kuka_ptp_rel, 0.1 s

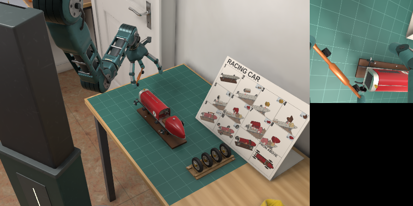R joints -6 15 94 6 -74 132, 537 -1 143, 12 -37 -92, -70 -69 19, 141, tips 0 -88 150, 52 30 157, -76 44 151. Torso joints 785. Base. Camera -577 -641 997, 69 37 -62, 47 -88 -2

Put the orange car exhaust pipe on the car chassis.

PTP_REL {A1 -1.86, A2 -1.95, A3 3.74, A4 -2.50, A5 -3.18, A6 -7.29}
GRIP(125.8)
SET_thumb({thumb_x 0.0, thumb_y -1.0, thumb_z 0.0})
SET_middle({middle_x -1.1, middle_y 0.2, middle_z -0.7})
